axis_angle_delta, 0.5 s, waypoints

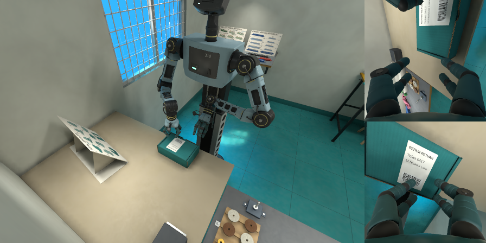R 354 -35 936, 1 0 -100, 51 -86 0, 35, tips 19 -26 131, 19 25 131, -19 25 131, -19 -25 131. L 281 118 970, 70 9 -71, -70 -10 -71, 59, tips 18 38 131, 19 -38 131, -19 -37 131, -19 38 131. Base. Camera 900 484 1711, -58 -47 -67, -63 78 0

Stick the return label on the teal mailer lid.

right position: 3.2 -10.8 4.7; rotation: -0.83 0.55 0.06 0.3; gripper: 4.4; thumb: 0.0 -0.5 0.0; index: 0.0 0.5 0.0; middle: 0.0 0.5 0.0; ring: 0.0 -0.5 0.0
left position: 0.0 0.0 0.0; rotation: 0.16 -0.94 0.29 0.1; gripper: 5.9; thumb: 0.0 0.0 0.0; index: 0.0 0.0 0.0; middle: 0.0 0.0 0.0; ring: 0.0 0.0 0.0
base: 0.0 0.0 0.0
